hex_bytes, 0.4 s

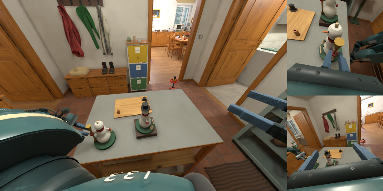R 281 176 198, -50 7 86, 86 2 50, 110. L -303 470 285, 76 64 6, 7 0 -100, 20. Base. Camera 595, 0 62 79, 100 0 0

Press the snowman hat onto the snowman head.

8008008008008008000007C95BC74586C7FE7AB7D4800800800
